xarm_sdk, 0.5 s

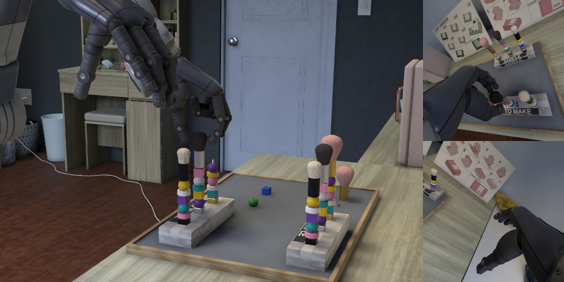R 460 -245 1097, 0 0 -100, 100 0 0, 96, tips 15 -12 123, 21 106 124, 4 106 125, -13 107 122, -28 104 102. L 417 75 979, 1 0 -100, -93 -38 0, 32, tips 15 -24 125, 23 -71 126, 6 -70 125, -10 -40 66, -21 -39 60. Base. Camera 822 -856 1198, -37 90 -22, 92 38 1
right.set_servo_cartesian([460.3, -245.4, 1097.4, -179.8, 0.1, 90.0])
right.set_gripper_position(850)
right.move_thumb(14.9, -12.0, 123.1)
right.move_index(21.1, 105.6, 124.2)
right.move_middle(3.9, 106.3, 125.3)
right.move_ring(-12.5, 106.7, 121.6)
right.move_little(-28.2, 104.3, 102.2)
left.set_servo_cartesian([416.5, 74.5, 978.5, -179.8, -0.4, -67.9])
left.set_gripper_position(281)
left.move_thumb(15.4, -23.7, 124.6)
left.move_index(23.3, -70.6, 125.7)
left.move_middle(6.1, -70.4, 125.3)
left.move_ring(-9.7, -40.1, 66.1)
left.move_little(-21.0, -38.7, 59.9)
base.move(0.0, 0.0, 0.0)

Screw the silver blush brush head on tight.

right.set_servo_cartesian([459.8, -244.6, 1097.8, -179.9, 0.1, 90.0])
left.set_servo_cartesian([414.8, 75.7, 978.1, -179.8, 0.2, -65.9])
left.set_gripper_position(221)
left.move_thumb(15.4, -29.7, 124.6)
left.move_index(23.3, -64.6, 125.7)
left.move_middle(6.1, -65.4, 125.3)
left.move_ring(-9.8, -40.1, 66.1)
left.move_little(-20.8, -38.6, 60.0)
base.move(-0.1, 0.0, 0.0)
